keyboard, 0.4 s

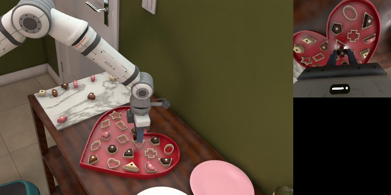R 32 806 779, 1 100 0, 22 0 -97, 33. Base. Camera 1657, 5 63 78, 100 -8 0

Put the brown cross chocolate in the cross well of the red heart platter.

> d40 f16 s29 e6 x2
